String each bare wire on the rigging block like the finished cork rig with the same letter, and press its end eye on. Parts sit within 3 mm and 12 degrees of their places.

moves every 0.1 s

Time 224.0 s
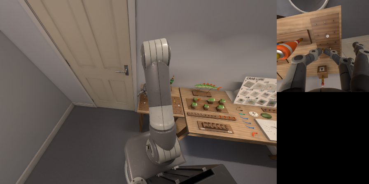C550 R525690392499600500407499536004t500485676i530601673m500512678r470600674e514546329

R501481499500516500500
R503478498500517500500
R504478497499517501500
R505478497499517501500
R506478497500517500500e495491485
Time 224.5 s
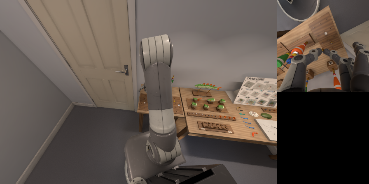C550 R526678390499600501424498565004t500485676i530601673m500512678r470600673e513541322

R505479496500518500500
R504479497500517500500
R505480498500517500500
R505479498500517500500
R505479497500517500500
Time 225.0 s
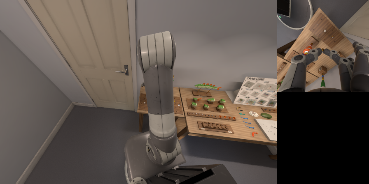C550 R529666389499600502449498586004t500485676i530601673m500512678r470600673e512536314

R506479497500517500500
R506483497499517500500
R506487497499517500500
R505491498500517500500
R505492497500517500500
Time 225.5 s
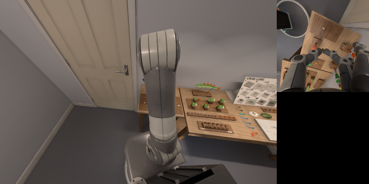C550 R532659387499600502481497598004t500485676i530601673m500512678r470600673e512533308

R505493497500517500500
R504493497500517500500
R504493497500517500500
R505493497500517500500
R507496496500517500500
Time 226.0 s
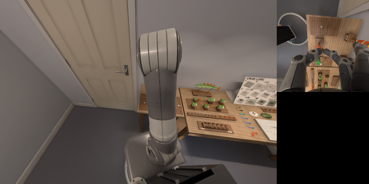C550 R535655386500600503514497599004t500485676i530601673m500512678r470600673e512532305

R509499495500517500500e496499497
R510500494500517499500
R511499493500517499500
R511499494500517500500
R511500494500517500500
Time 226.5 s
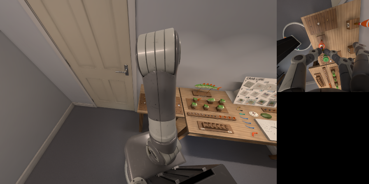C550 R540655383501600503545497589004t500485676i530601673m500512678r470600673e511532304

R511501494500517500500
R511502494501517499500
R510503495501514499500
R507503496500509500500
R504505498500504500500
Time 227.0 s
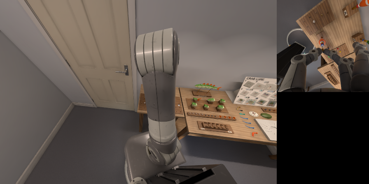C550 R545656380502600503566496575004t500485676i530601673m500512678r470600673e511532303

R502506499
R500506499500500500500
R500505499
R500503500
R500501500
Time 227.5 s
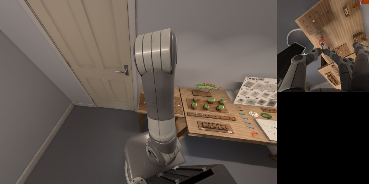C550 R545659380502600503566496575004t500485676i530601673m500512678r470600673e510532305

R500501500
hold
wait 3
R500499500
hold
R500499500
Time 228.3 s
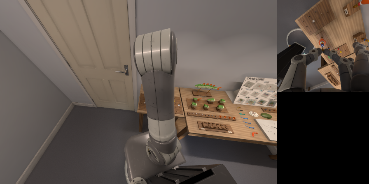C550 R545659380502600503566496575004t500485676i530601673m500512678r470600673e510532305

hold
hold
R500502500
R500504500
R499504500
R499503500
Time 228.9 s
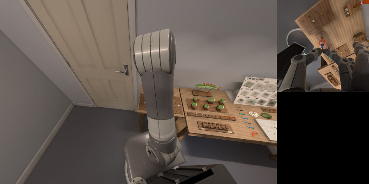C550 R545660380502600503566496575004t500485676i530601673m500512678r470600673e510533306

R500503500
R500503500
hold
R500500499
hold
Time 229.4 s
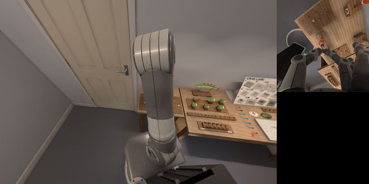C550 R545661380502600503566496575004t500485676i530601673m500512678r470600673e510533306

hold
Rt500506498m500491496
R500501500t500510496m500484493r500501499
Rt500514494i500498501m500479490r500499501
R500502501i500496502r500497502
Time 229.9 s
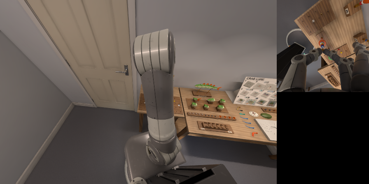C550 R545661380502600503566496575002t500486675i530600674m500511678r470601673e510533306

R500503501i500495502m500479490r500495502
R500503500i500496502r500496502
Ri500497501r500497501
hold
hold
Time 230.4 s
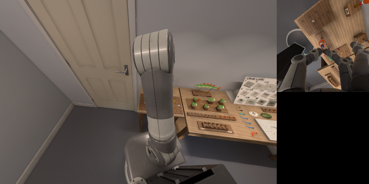C550 R545661380502600503566496575002t500487675i530595676m500512677r470595676e510533307

R501502500
R502503499
hold
R500504500
R500504500
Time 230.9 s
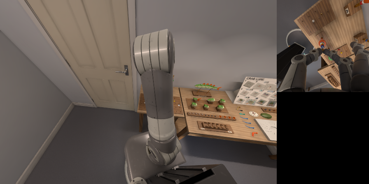C550 R545662380502600503566496575002t500487675i530595676m500512677r470595676e510533307

hold
R501504500
R501505500
hold
hold
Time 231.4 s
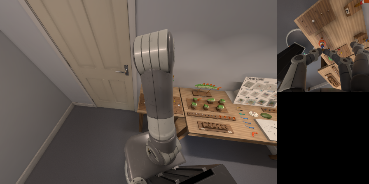C550 R545662380502600503566496575002t500487675i530595676m500512677r470595676e510533308

Rt500516493i500501500m500474487
R500504500t500524488m500463478r500501499
Rt500525486m500461476r500501500
R500504499i500499500
R500505499r500499501
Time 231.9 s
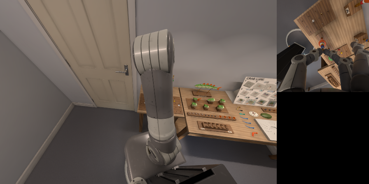C550 R545662380502600504566496575000t500488674i530595676m500511677r470596676e510533308

R500505499
R500505499
R500505499
hold
hold
R500505500
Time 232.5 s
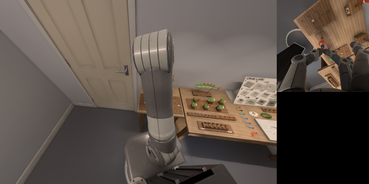C550 R545663380502600504566496575000t500488674i530595676m500511677r470595676e510534308

hold
hold
R500506500
hold
hold
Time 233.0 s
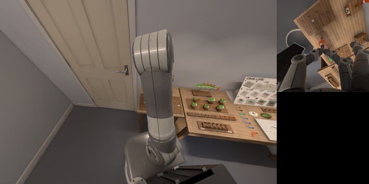C550 R545663380502600504566496575000t500488674i530595676m500511677r470595676e510534308

hold
R501505500
R501503499
R501502499t500524488m500460475
R500501499
R500499500
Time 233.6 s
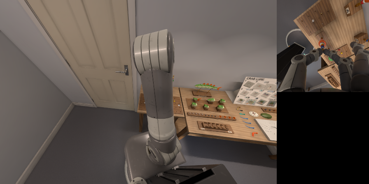C550 R545663380502600504566496575000t500488674i530595676m500511677r470595676e510534308

R500499500
hold
R500502499i500500501m500464477
hold
hold
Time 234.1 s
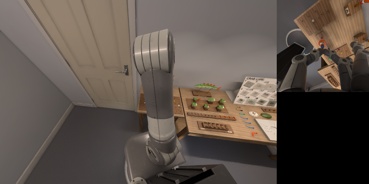C550 R545662380502600504566496575000t500490674i530595676m500508676r470595676e510533307

R500501500t500517492i500498501m500470483r500499500
R500500500t500512495m500477488r500498501
R500499500t500508497m500484492
R500498500t500506498m500487494
Rt500504498m500490496
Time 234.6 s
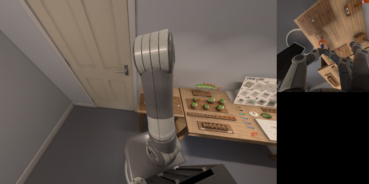C550 R545662380502600503566496575000t500488675i530594677m500509676r470593677e510533307

R500498500m500492497r500501499
Rt500503498i500500499m500494497
Rt500503499m500494498
Rt500502499i500502499m500495498r500502499
Ri500504499m500496498r500503499
R500499499t500502499i500504498r500504498
Rt500491504i500507497m500508503r500507497
